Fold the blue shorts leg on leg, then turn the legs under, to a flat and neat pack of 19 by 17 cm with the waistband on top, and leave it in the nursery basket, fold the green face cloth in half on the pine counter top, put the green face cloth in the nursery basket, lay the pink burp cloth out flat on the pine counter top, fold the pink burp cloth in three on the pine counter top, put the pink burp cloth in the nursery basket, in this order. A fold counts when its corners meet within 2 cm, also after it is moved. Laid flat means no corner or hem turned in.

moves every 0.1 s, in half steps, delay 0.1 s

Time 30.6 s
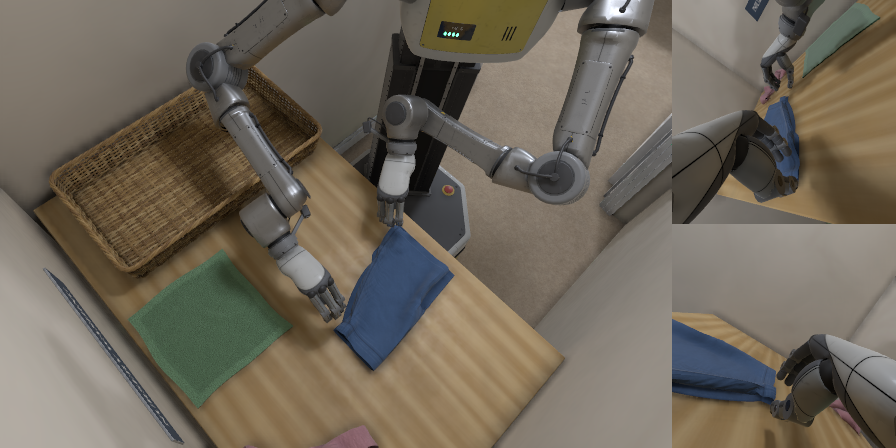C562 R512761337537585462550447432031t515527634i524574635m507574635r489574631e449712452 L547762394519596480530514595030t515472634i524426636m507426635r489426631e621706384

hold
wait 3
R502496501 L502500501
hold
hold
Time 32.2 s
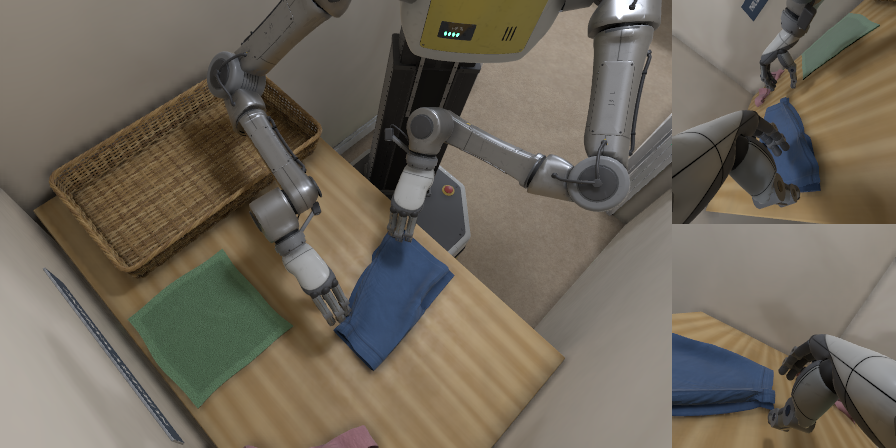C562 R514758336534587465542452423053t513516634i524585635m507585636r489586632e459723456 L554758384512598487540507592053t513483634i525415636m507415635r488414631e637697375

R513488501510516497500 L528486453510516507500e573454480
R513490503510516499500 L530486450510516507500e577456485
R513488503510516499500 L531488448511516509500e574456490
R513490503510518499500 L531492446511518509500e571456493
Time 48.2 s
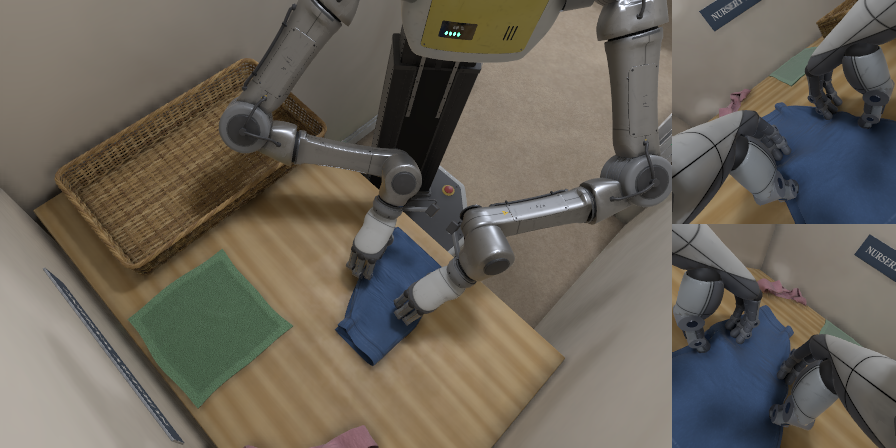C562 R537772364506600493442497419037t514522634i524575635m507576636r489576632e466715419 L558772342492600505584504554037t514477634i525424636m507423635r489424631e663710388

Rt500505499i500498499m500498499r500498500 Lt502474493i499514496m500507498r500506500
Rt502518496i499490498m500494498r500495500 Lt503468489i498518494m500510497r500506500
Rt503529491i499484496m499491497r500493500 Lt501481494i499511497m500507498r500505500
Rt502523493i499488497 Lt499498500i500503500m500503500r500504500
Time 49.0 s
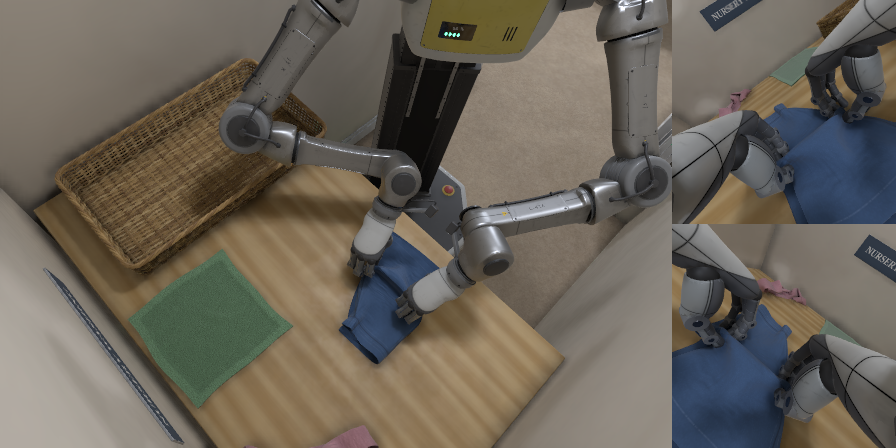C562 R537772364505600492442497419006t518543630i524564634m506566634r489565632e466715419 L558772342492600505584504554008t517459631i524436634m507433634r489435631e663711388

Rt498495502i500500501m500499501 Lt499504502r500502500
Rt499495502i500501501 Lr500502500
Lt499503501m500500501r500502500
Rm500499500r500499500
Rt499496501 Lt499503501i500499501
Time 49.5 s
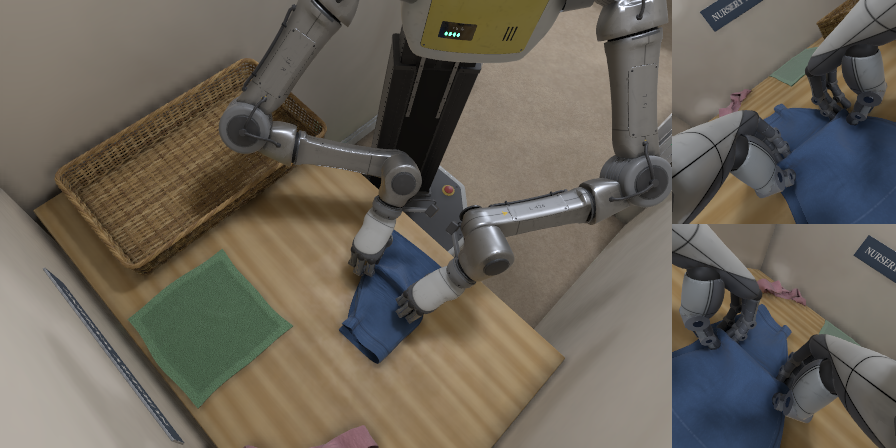C562 R537772364505600492442497419011t516537633i524564635m506565635r489561632e466715419 L558772342492600505584504554013t516463633i525435635m507433635r489438632e663711388

Rr500499500
Lm500501500r500502500
hold
Rt499496501 Li500501500
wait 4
Rt499493501i501505501m501504500r500505500 Lt499506501i500495501m500496501r500496500
Rt498486502i501514502m501513501r500514501 Lt498513501i500486501m500488501r500487500
Rt497481501i501519500m500519500r500518500 Lt497519500i500480500m500484500r500482500
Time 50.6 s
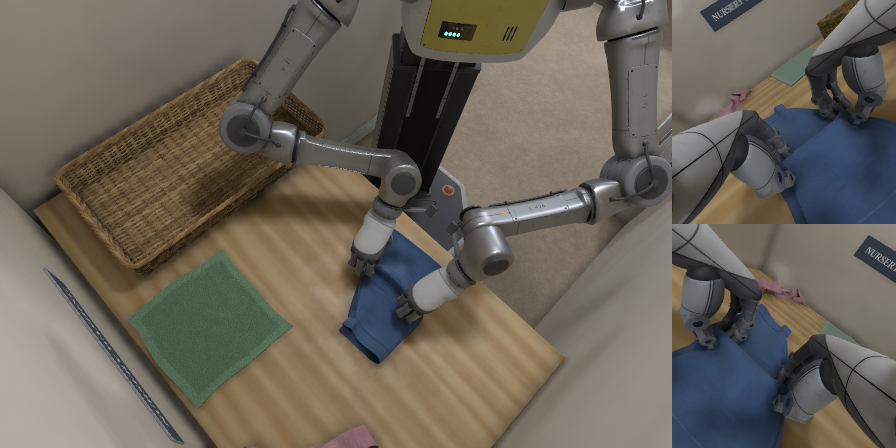C562 R537772364505600492442497419016t516534633i525567635m507567635r489563632e466715419 L558772342492600505584504554016t516465634i525434636m507433635r489437632e663711388

Rt497482501i500517500m500516500r500519499 Lt497518500i500482499m500483500r500480500
Rt497484500i500513499r500513499 Lt497516500i500487499m500486500
Rt498486500i500506500m500503500 Lt498513500i500492499m500490500r500493499
Rt498488500i500502500 Lt498512500i500499500
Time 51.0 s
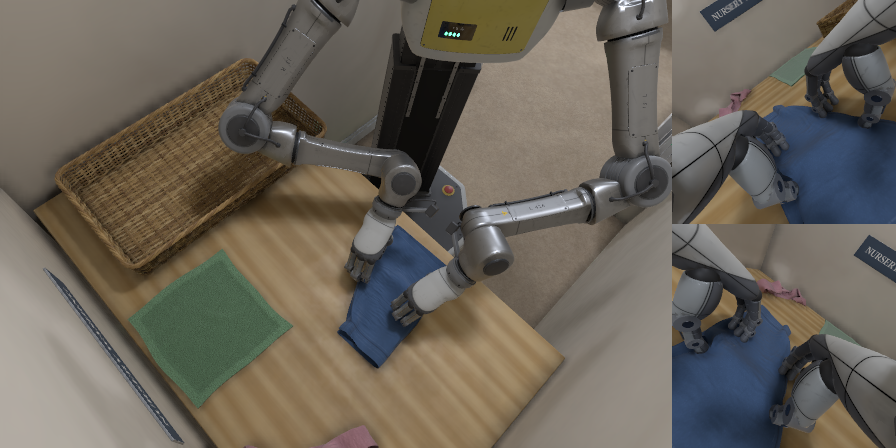C562 R537772364505600492442497419050t514520634i525587635m507586635r489585631e466715419 L557772342492600505584504554051t514480634i525412635m507414635r489415632e663711388

Rt498490500i500499500 Lt498510500i500503501
Rt499491500i500498500 Lt499509500m500498501
Lt500497500i500501500m500499501r500502500
Rt499494500 Lt501487499i500504499m500503500
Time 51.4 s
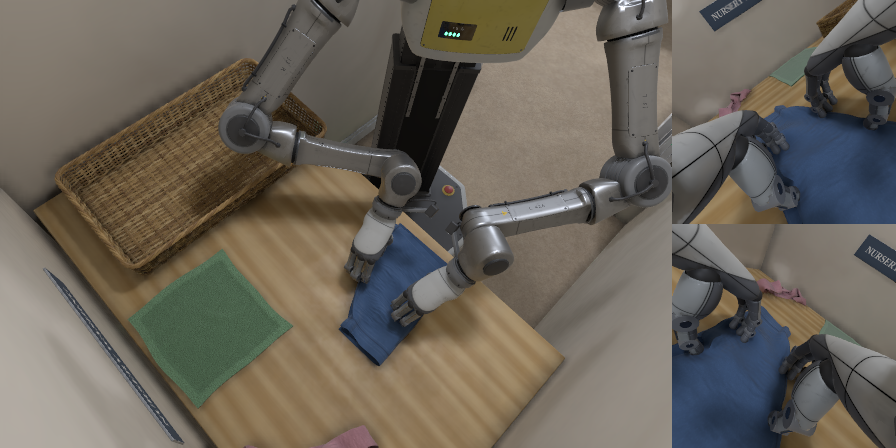C562 R537772364505600492442497419056t513514633i525586635m507586635r489586631e466715419 L557772342492600505584504554057t513485633i525414636m507411635r489414631e663711388

Rt499497501 Lt502479498i499508499m500505500
Rt500506501i500497500m500498500r500496500 Lt501481497i499508499m500506499r500502500
Rt501512499i499494499m500497499r500495500 L502502501t500491499i500505500m500506500r500504500
Rt501516498i499492499m500495499r500495500 Lt499499500r500506500
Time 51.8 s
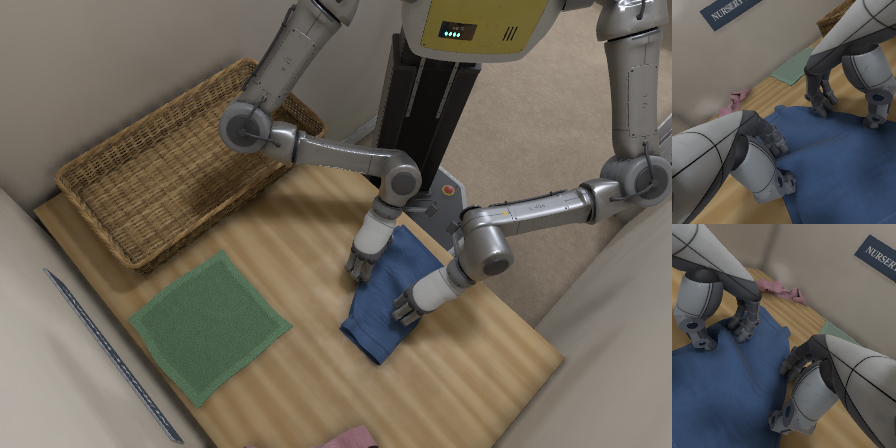C562 R537772364506600493442497419053t513515634i525584635m507585635r489584631e466715419 L558772342492600505584504554032t516466632i524421635m507415634r489417631e663711388

Rt501511499i500495500r500496500 Lt499503501m500504500r500505500
Rt500504500m500497500r500496500 Lt499503501r500504500
Ri500499500m500497500r500495500 Lt499504501i500499500
Rt499499500r500496500 Lt499504501r500502500
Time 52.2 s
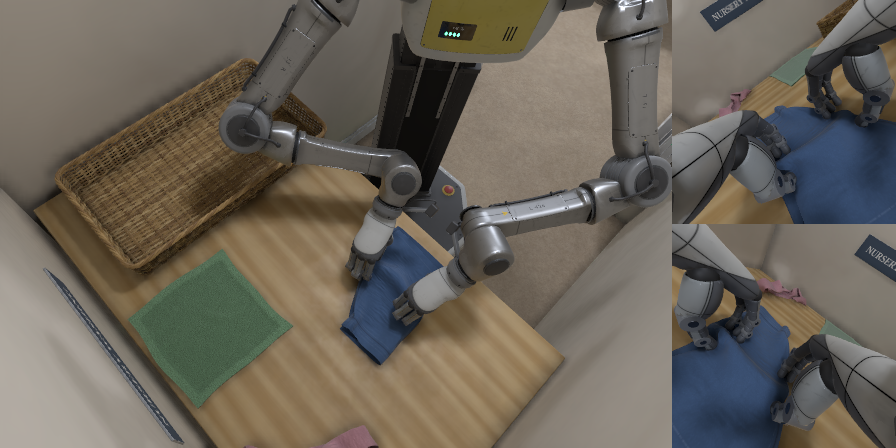C562 R537772364505600493442497419037t515526633i525578635m507580634r489578631e466715419 L558772342492600505584504554032t516468633i524422635m507418634r489423631e663711388

Rr500497500
Rt499498501m500499501 Lt499504501
Ri500500501m500500501 Lm500501501
Rt499498501r500499500 Li500499501
Rm500499500r500498500
Ri500499500
Lr500501500
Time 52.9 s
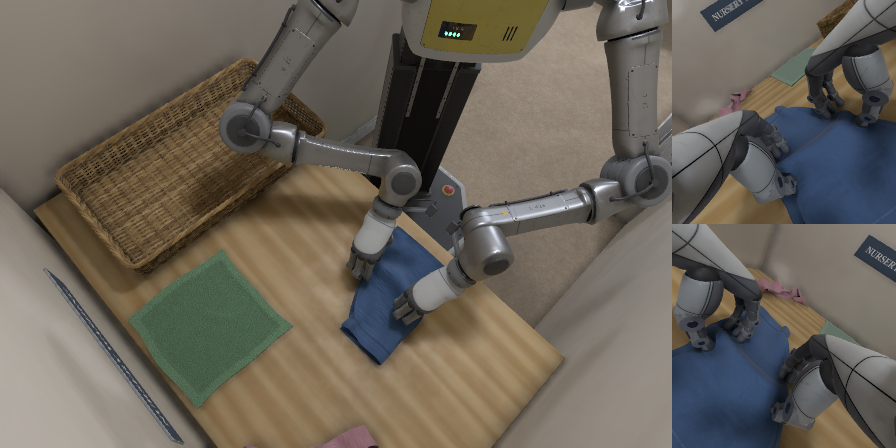C562 R537772364505600492442497419036t514525633i524578636m507578635r489573631e466715419 L558772342492600505584504554035t515471633i524421636m507419635r489424631e663711388

Rt500499501m500499500r500499500
hold
Rm500499500
Ri500499500m500499500r500499500
Rt500499500i500498500m500499500
Rm500499500r500499500
Rm500499500
R501496502e501490496 L502494501e501486496
R501480502e501474496 L502478501e501470496
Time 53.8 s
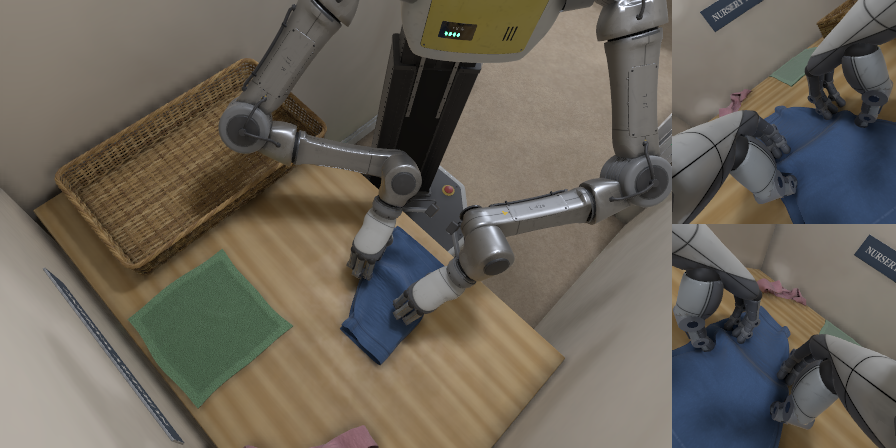C562 R537772364505600492442497419034t515526634i524576636m506575635r489571631e466715419 L558772342492600505584504554035t515471633i524421636m507419635r489425631e663711388

R500460500r500499500e501460498 L502460501e499458496
R502446501t500499500i500501500m500502500r500507500e501454498 L501448504t499505501m500502500r500495500e499452498
R503444503t499496500i500505500m500505500r500511500e501454498 L501446504t499508501i500497500m500498500r500492500e499450496
R501452502t499493500i500508500m500508500r500512500e501456498 L501452502t498510500i500494500m500494500r500490500e499454498
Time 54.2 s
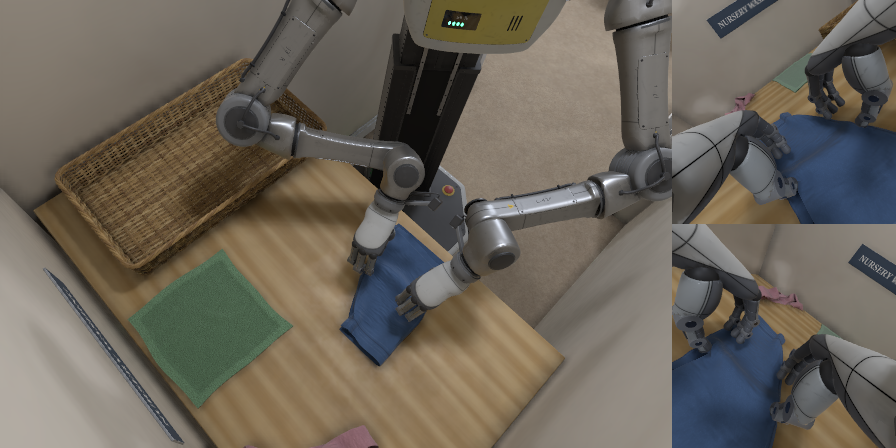C562 R537763364505600492442497419035t514525634i524576636m506576635r489574631e466708418 L558763342492600505584504554039t514476634i524421636m507420635r489422631e664703388

R500466500t499492500i500508500m500508500r500510500e502460499 L502466501e496460501
Re502474499 L502482501e496476501
L501494502e496490501
Le498500499
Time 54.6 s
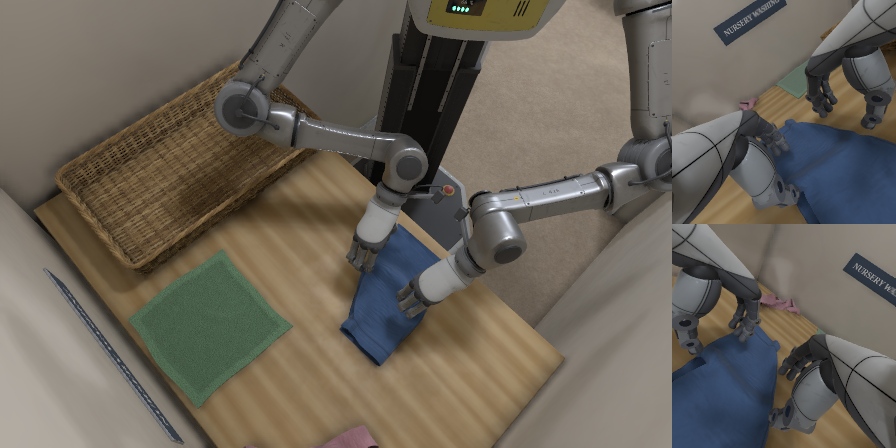C562 R537758364505600492442497419052t513517634i524585636m507585635r489586631e467700419 L558757342492600505584504554053t513484634i524415636m507414635r489414631e663695388

hold
R501496502
Rt500503500i500499500m500499500r500499500 L502496501t500498500i500502500m500502500r500501500
R500496494501500502500t501505500i500495500m500495500r500495500 L512494499499496498500t501495500i500505500m500505500r500505500
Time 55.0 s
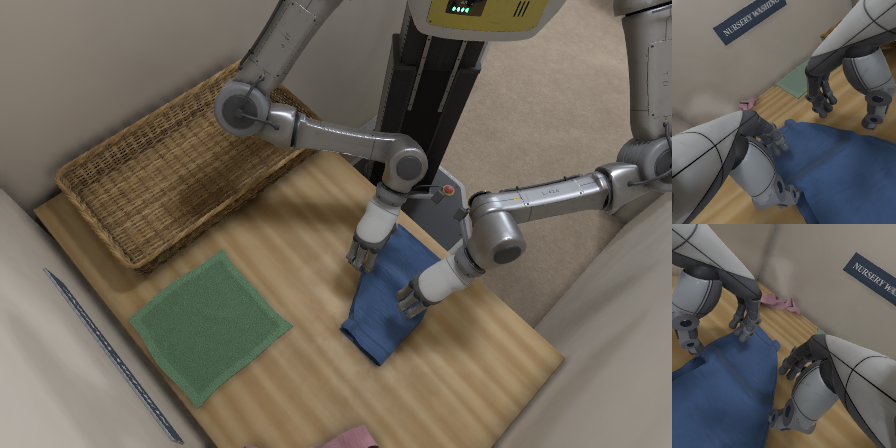C562 R537757364505600492442497419053t513516634i524585636m507585635r489586631e466700419 L558757342492600505584504554053t513484634i524415636m507414635r489414631e663695388

R500496485501502502500t501509499m500498499r500494500 L526490495498490499500t500498500i500501500m500501500
R498496478502504501500t500501500i500499500m500499500r500499500 L535486492497488497500t501490499i500505499m500502499
R497498474503504503500t500499500i500499500m500500501r500499500 L539484491499486496500t500499500i500502500m500501500r500501500
R496496470503504503500t500511498i500492498m500495499r500499500 L541482491499484496500t500497500i500503500
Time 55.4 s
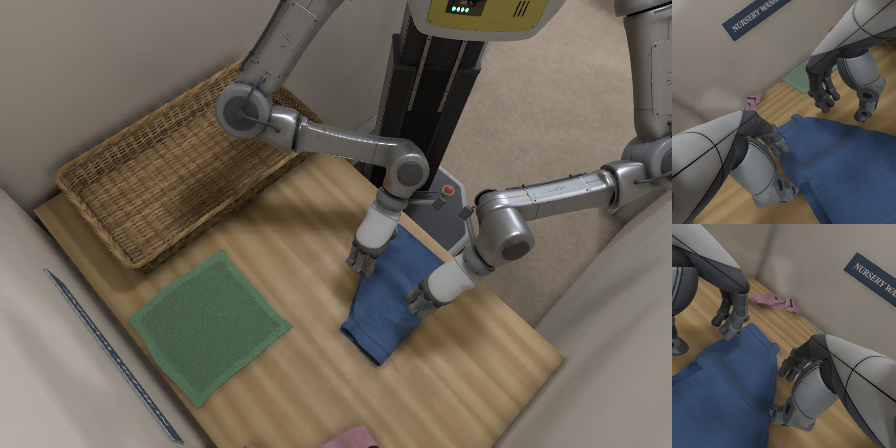C562 R536757360504600494440497420044t514522634i524581636m507583635r489582631e467700417 L563755340494600503580503560042t514477634i524420635m507417635r489419631e666696389

R496496470503504503500t500499500i500499500m500499500r500499500 L543482492496484495500t500502500i500499500m500502500
R495496468503504503500t500498501m500499500r500499500 L545480492496482495500t500501500
R494496464503506503500e513490473 L547480491498480494500
R494496462e513488472 L545480490498480494500
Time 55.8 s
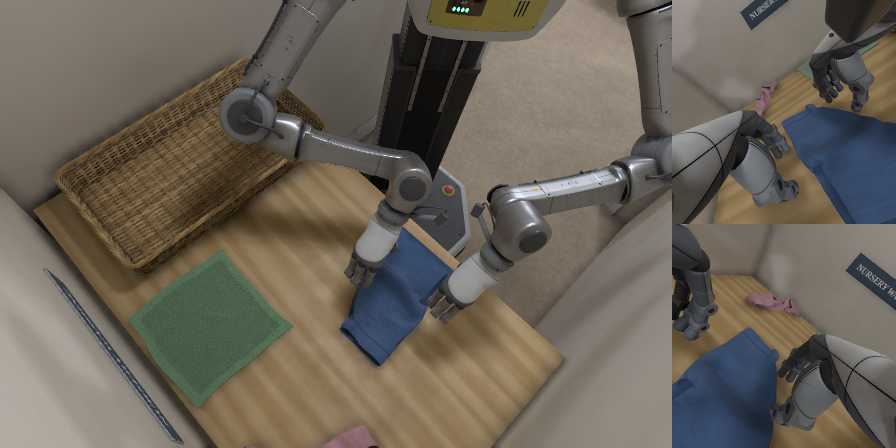C562 R535757353501600496438498422042t514522634i524580636m507581635r489581631e470699413 L573752338497600501572502570042t514478634i524420635m507419635r489419631e672696392

R494496462502504501500e511488474 L545482490498480494500
R494498462502504501500 L543482492499478496500
R491498461501504504500 L543480492499478498500
R491496461 L540482495499478498500
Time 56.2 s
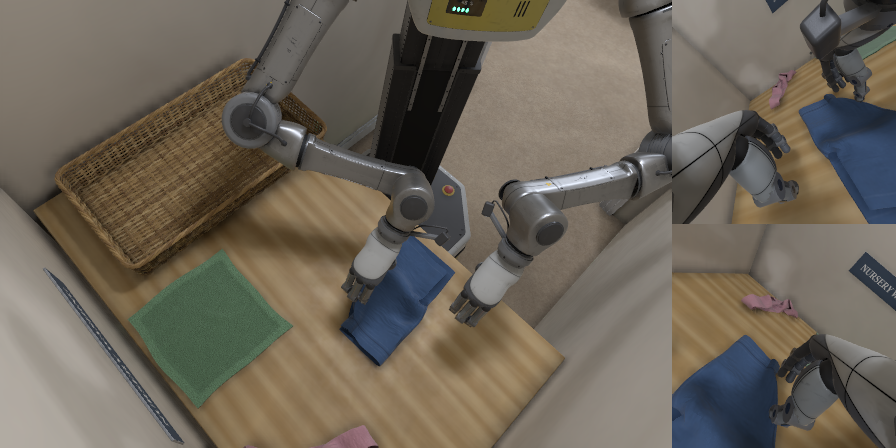C562 R533757345500600498435499424042t514521634i524580636m507580635r489581631e472697408 L582748336499600500560500580042t514478634i524420635m507420635r489419631e677696394

R492498463501502502500 L538484496499478498500
R492498463 L536486496499478498500e515500508
R492498463 L534484495500478500500e512498507
R493504467 L532486495500478500500e510500507
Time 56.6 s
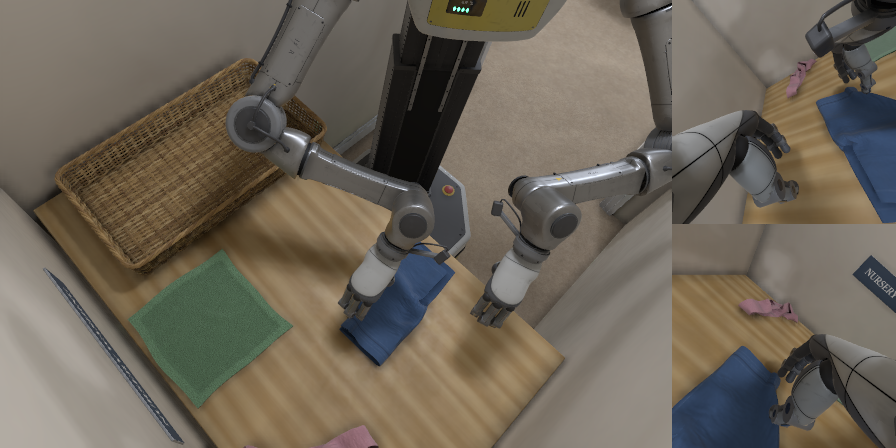C562 R531757336498600499434498425042t514521634i524580636m507580635r489581631e475695404 L590745334500600500546500589042t514478634i524420635m507420635r489419631e681697397

R493508469 L531488498499480498500
R493510469 L527488499499482498500
R494510471e510492485 L523488500500482500500
R493512475 L521490500500482500500
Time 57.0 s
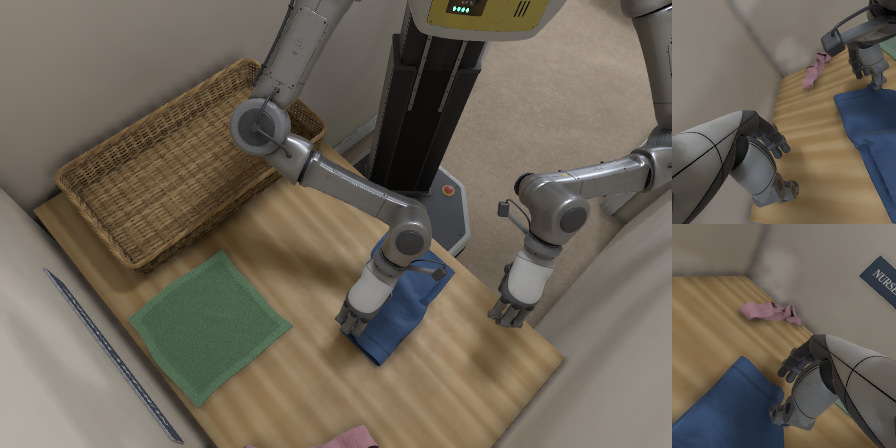C562 R530759329498600499434498424042t514521634i524580636m507580635r489581631e477694402 L596742333500600500532500595042t514478634i524420635m507420635r489419631e683697399

R492510477 L519492501500484500500
R494510479 L515494500500486500500
R495508483 L513494501500488500500
R497504490
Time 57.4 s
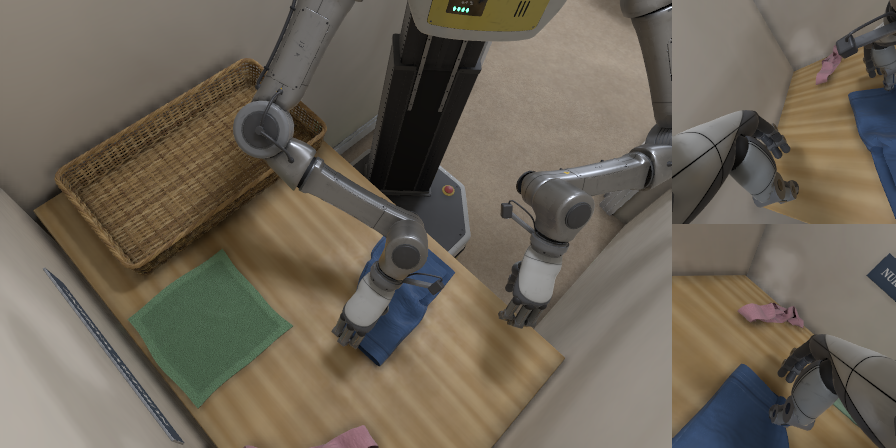C562 R529762323498600499434498425042t514521634i524580636m507580635r489581631e478693400 L600741333500600500521500598042t514478634i524420635m507420635r489419631e684698401

R499500498 L503496503499498498500
hold
L499498502
hold
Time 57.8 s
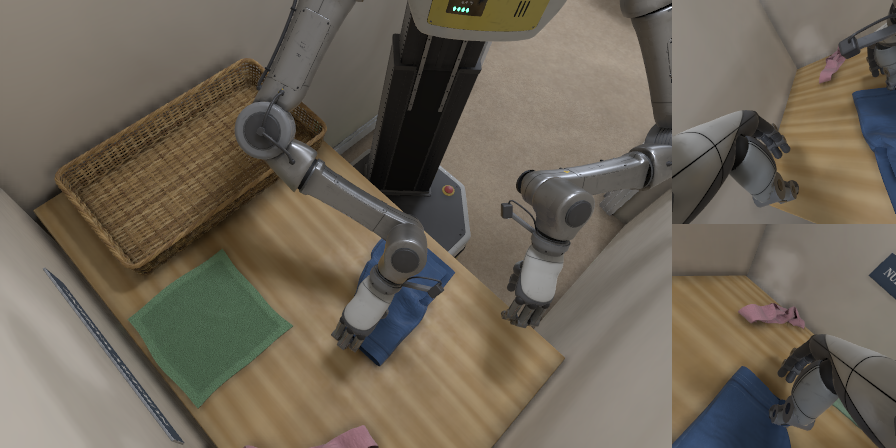C562 R528762322498600499434498424042t514521634i524580636m507580635r489581631e479693399 L601741333500600500519500598042t514478634i524420635m507420635r489419631e683699401

hold
hold
L499498502
hold
L499498502
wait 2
R501504502
R501510502501502498500
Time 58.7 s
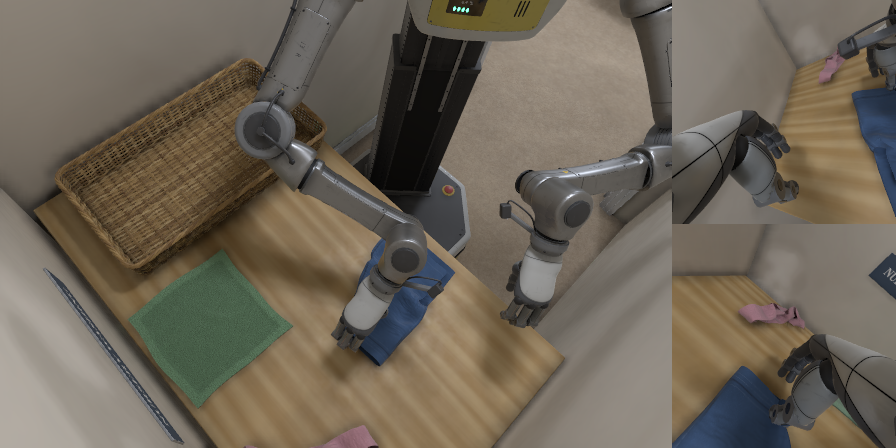C562 R528762322498600499434498424042t514521634i524580636m507580635r489581631e479693399 L600741333500600500519500598042t514478634i524420635m507420635r489419631e683699401

R498516501503502497500
R498518501503502497500
R498518501503502497500
R500518500503502497500
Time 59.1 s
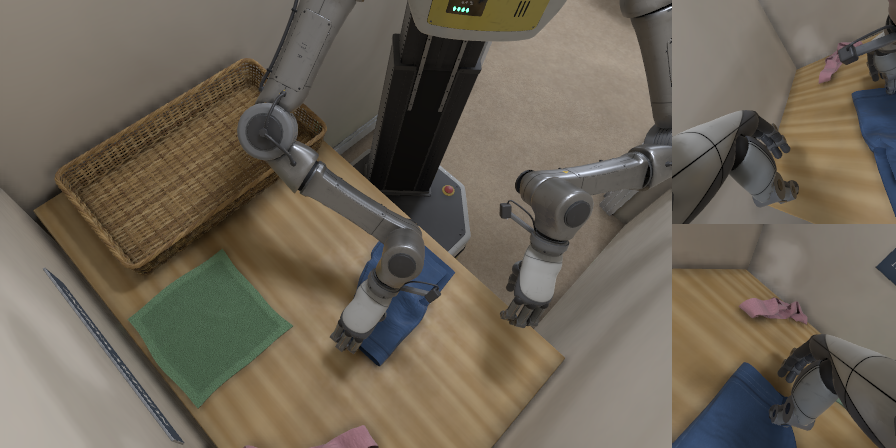C562 R528766322500600501433501425042t514521634i524580636m507580635r489581631e480695400 L600741333500600500519500598042t514478634i524420635m507420635r489419631e683699401

R500520500501502498500
R501520502501502498500
R499516502501502498500
R498512501501502498500e505498495
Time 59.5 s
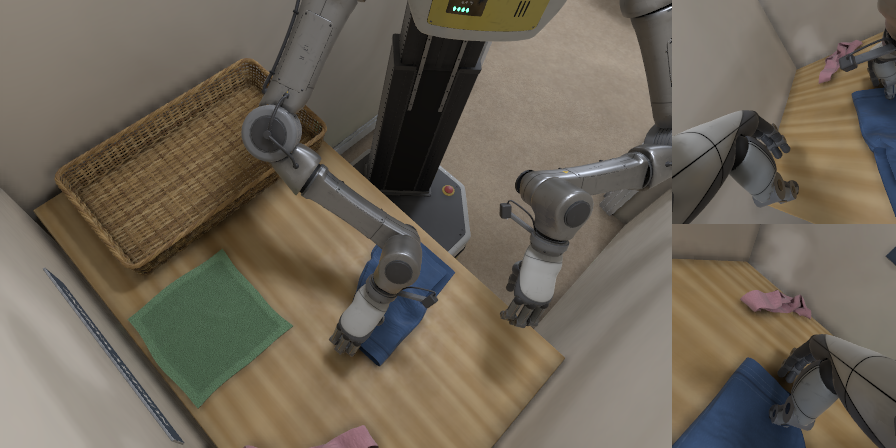C562 R528771322502600503432504426042t514521634i524580636m507580635r489581631e482696400 L600741333500600500519500598042t514478634i524420635m507420635r489419631e683699401

hold
hold
hold
R501500504500500500500t500503500i500498500m500498500r500498500
R504500505t501506500i500495500m500495500r500495500
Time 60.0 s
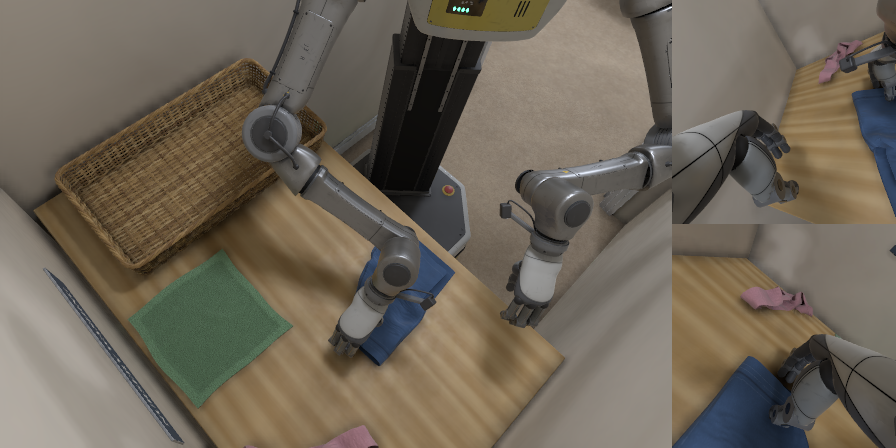C562 R528772322503600504432505427043t514521634i524580636m507580635r489581631e482696400 L600741333500600500519500598042t514478634i524420635m507420635r489419631e683699401

R504500507i500494500m500495500
R504500507t501505500i500494500m500495500r500495500
R504500505t501505500i500494500m500495500r500495500
R505500505t501505500i500494500m500495500r500495500
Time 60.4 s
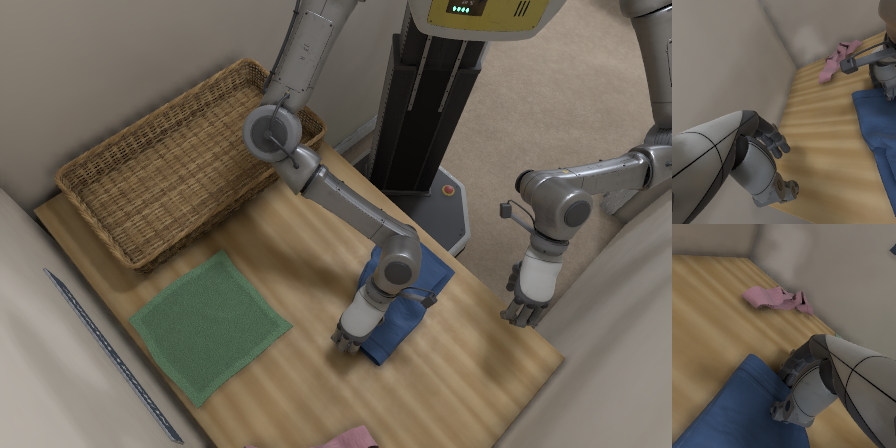C562 R529772323503600504432505427031t515526634i524573636m506574635r489575631e482696400 L600741333500600500519500598042t514478634i524420635m507420635r489419631e683699401

R506500507t501505500i500494500m500495500r500495500
R504500507t501506500i500494500m500495500r500495500
R504500507t501506500i500494500m500495500r500495500
R506500507t501506500i500493500m500494500r500495500
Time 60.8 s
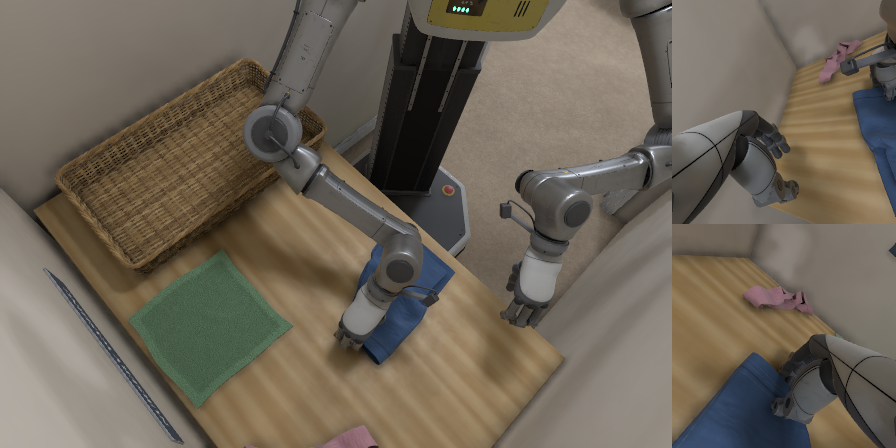C562 R530772324503600504432505427020t515531635i525566636m507568636r489568631e482697400 L600741333500600500519500598042t514478634i524420635m507420635r489419631e683699401

R506500507t501507499i500493499m500494499r500495500
R506502507t501507499i500492499m500493499r500495500
R506502507t501507499i500492499m500493499r500495500
R504502507t500502499i500492499r500495500
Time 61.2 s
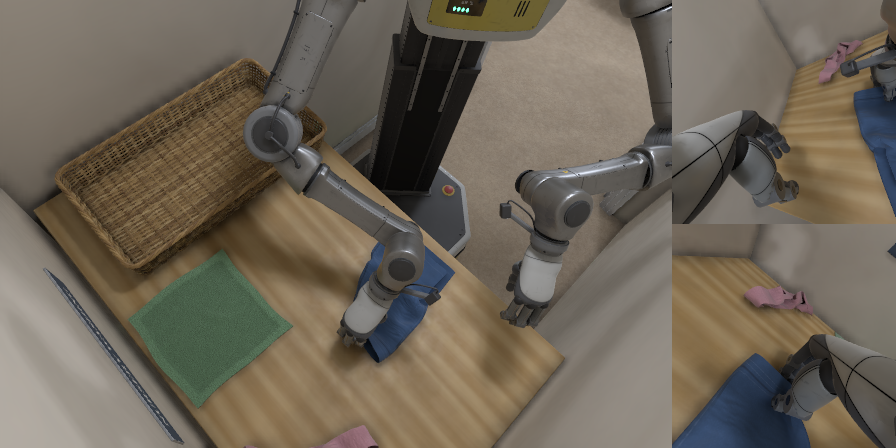C562 R531772325503600504432505427012t516535635i525561637m507564636r489562632e482697400 L600741333500600500519500598042t514478634i524420635m507420635r489419631e683699401

R504502507i499491498r500494500
Rt501510498r500493500
Rt503525492i496487494m499492496r500494499
Rt505537484i495482490m499489494
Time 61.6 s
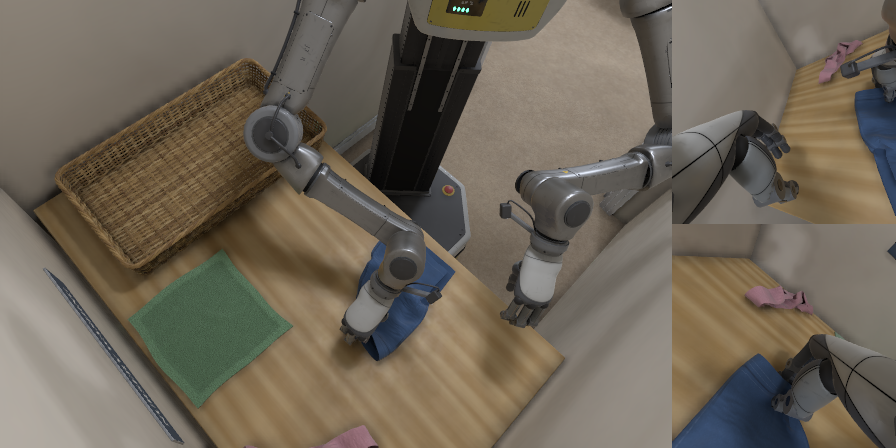C562 R531772325503600504432505427006t516536635i525555636m507562636r489556632e483697401 L600741333500600500519500598042t514478634i524420635m507420635r489419631e683699401

Rt505538482i495479489m499489494r500497499
Rt505536482
Rt504535482
Rt504535482i494476489m500489495
Rt504535483
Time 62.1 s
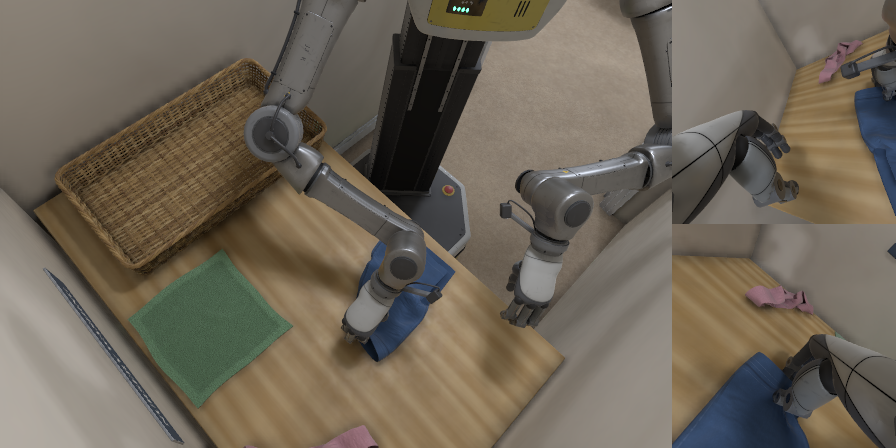C562 R531772325503600504432505427001t517541633i525557636m506558635r489553631e483697401 L600741333500600500519500598042t514478634i524420635m507420635r489419631e683699401

Rt504535483
Rt504536483m500489495
R501498502t505536482i493476489
R501490504499500502500t505536482m499488495
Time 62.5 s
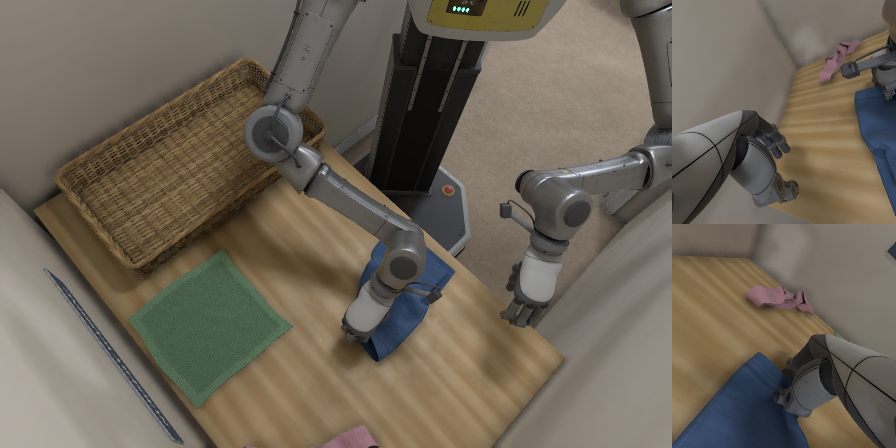C562 R531772325503600504432505427000t517542634i526556636m507558635r489552631e483697401 L600741333500600500519500598042t514478634i524420635m507420635r489419631e683699401

R504480505497498503500t505536482i493475488m498487494
R506470507495496504500t505537481
R506462507493496506500t505537481m500488494
R506458507493496506500t505537481i493475488
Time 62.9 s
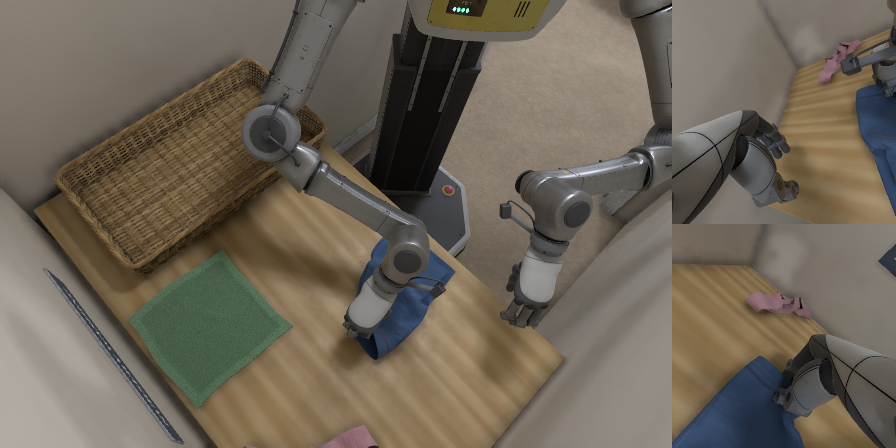C562 R532767326501600501433501426000t517541634i526556636m505557635r489552631e482697401 L600741333500600500519500598042t514478634i524420635m507420635r489419631e683699401

R505456505493496506500t505537481e493484490
R503454503493494506500t505537481e490480488
R503452503493494506500t505537481e491482490
R501454504493492506500t505537481e490484493
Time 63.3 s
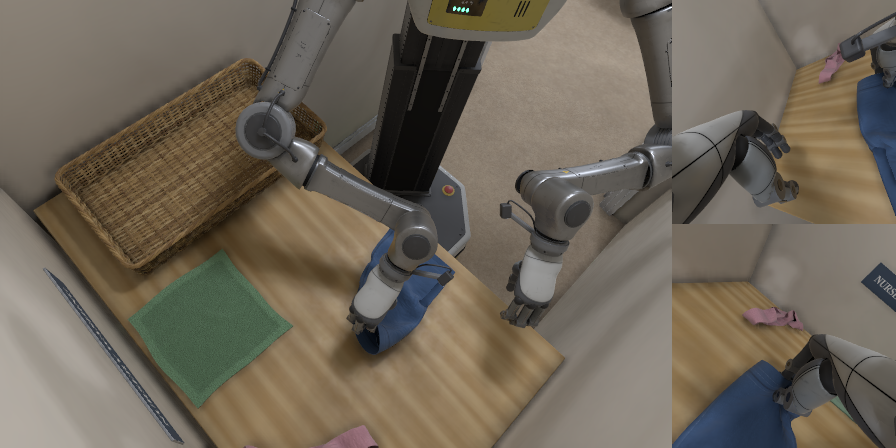C562 R532758326496600496436494423000t517542634i526556636m507557636r489552631e479694400 L600741333500600500519500598042t514478634i524420635m507420635r489419631e683699401

R503454503493492506500t505537482e490484493
R501454504493490506500t505537482e488482493
R501456504493490506500t505537482e488482493
R501460502495490504500t505537481
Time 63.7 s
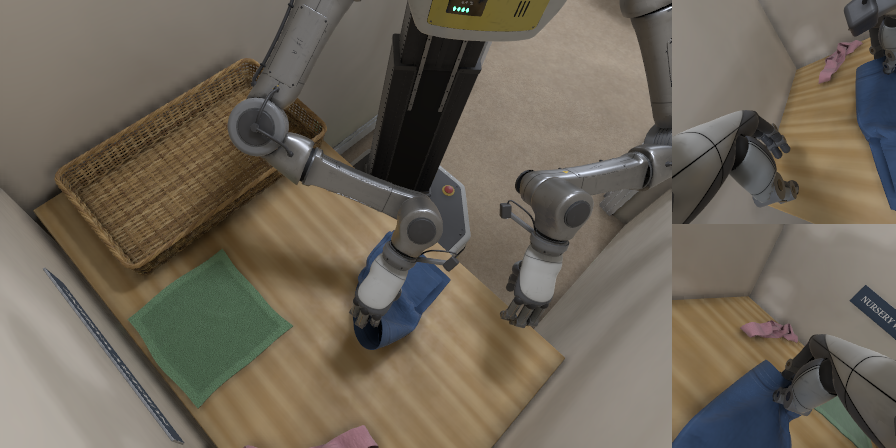C562 R533748327493599490441488420000t517542634i527556636m507557636r489552631e476690399 L600741333500600500519500598042t514478634i524420635m507420635r489419631e683699401

R501464502495492504500t505537481m499487494
R501468502495492504500t505537481
R501474504497492503500t505537481m499487493
Rt505537481
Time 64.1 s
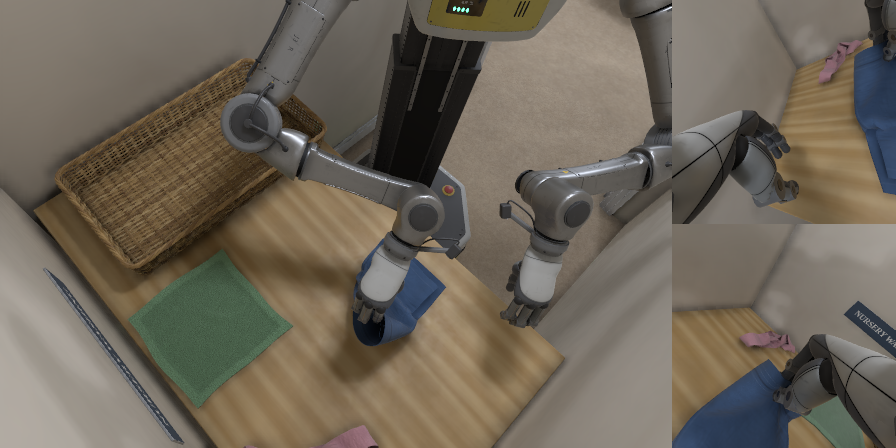C562 R533741327491599486447483417000t517542634i527556636m506557636r489552631e473687398 L600741333500600500519500598042t514478634i524420635m507420635r489419631e683699401

R501494502t505537481
Rt505537481
Rt505537481
Rt505537481
Rt505537481
Rt505537481
R499490502498498501500t505537481
R498480501498496501500t505537481
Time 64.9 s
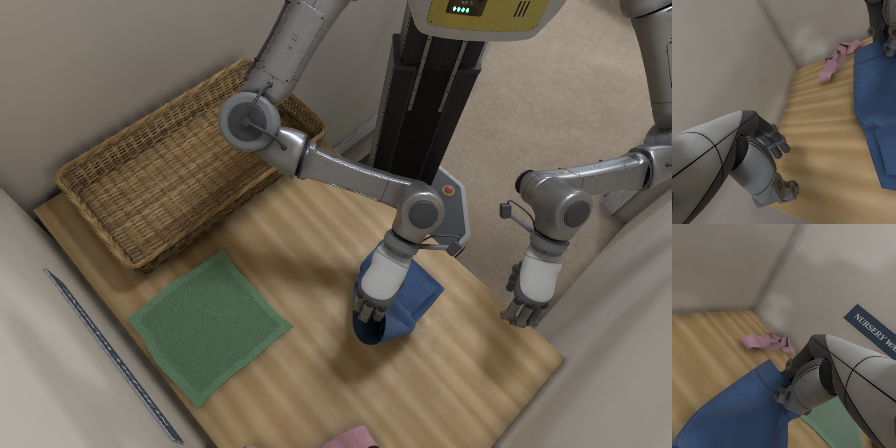C562 R533740327491598485448483416000t517542634i527556636m506557636r489552631e473687398 L600741333500600500519500598042t514478634i524420635m507420635r489419631e683699401

R498472501498494501500t505537481
R498468501497492503500t505537481e488478493
R498464501497490503500t505537481
R496462499496490501500t505537481
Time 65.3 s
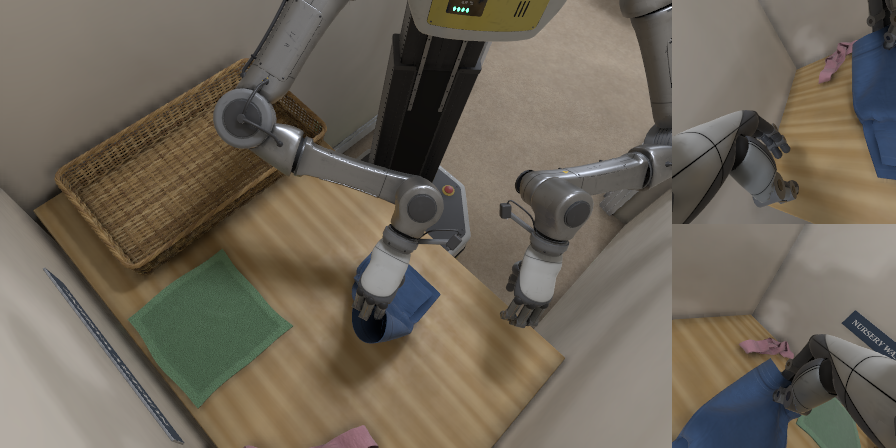C562 R532736326490598483452481415000t517542634i527556636m506557636r489552631e471684398 L600741333500600500519500598042t514478634i524420635m507420635r489419631e683699401

R498460501496490501500t505537481
R496458499497490503500t505537481
R496454499497488503500t505537481
R496452499496488501500t505537481e481468497
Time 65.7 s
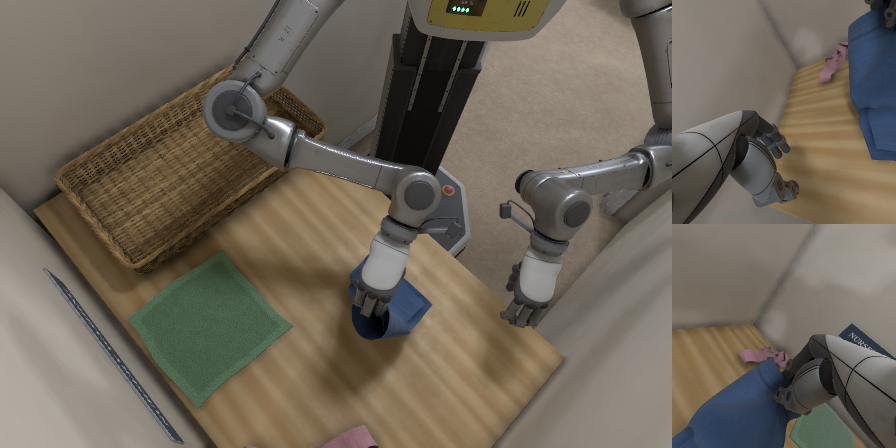C562 R531727326490597480458478412000t517542634i527556636m506557636r489552631e467679397 L600741333500600500519500598042t514478634i524420635m507420635r489419631e683699401

R496452499494488502500t505537481e481466497
R496452499494488502500t505537481e481468497
R494450500494488502500t505537481
R493450498494488502500t505537481
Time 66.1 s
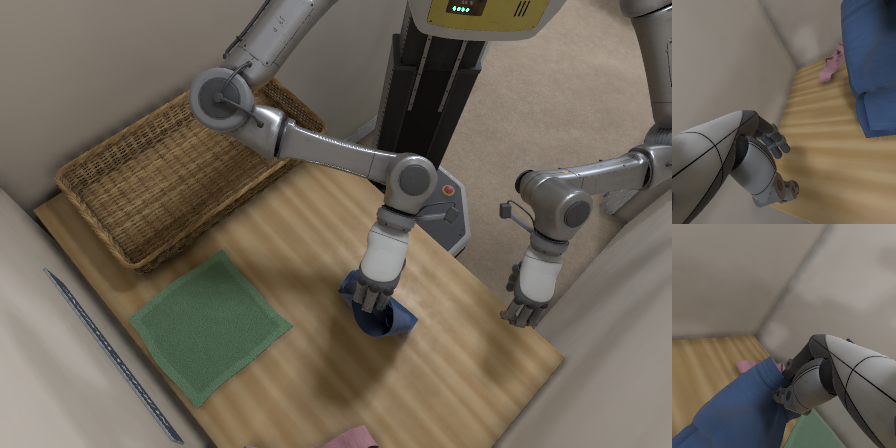C562 R530718325491597475467474409000t517542634i527556636m506557636r489552631e462673397 L600741333500600500519500598042t514478634i524420635m507420635r489419631e683699401

R495448497494488502500t505537481
R493448498494490502500t505537481
R494450500494490502500t505537481
R495452497494488502500t505537481e482464503
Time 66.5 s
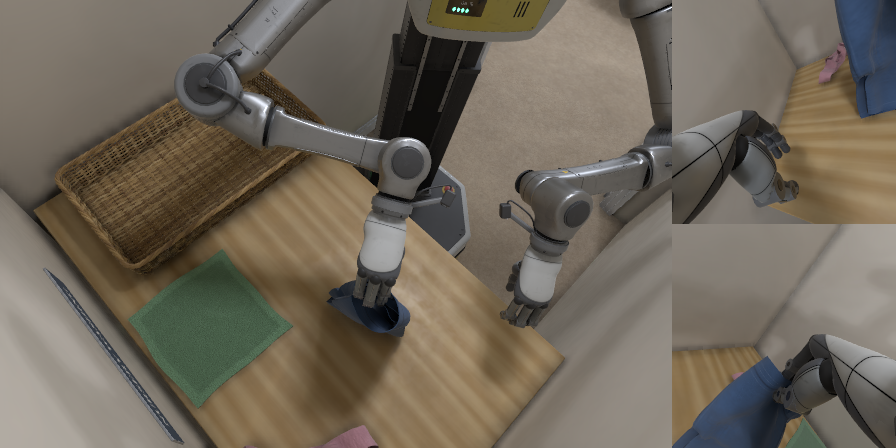C562 R529707323492595471475470408000t517543634i527556636m506557636r489552631e458667398 L600741333500600500519500598042t514478634i524420635m507420635r489419631e683699401

R495452497494488502500t505537481
R493452498496490501500t505537481
R493454498496490501500t505537481
R495454497494490502500t505537481
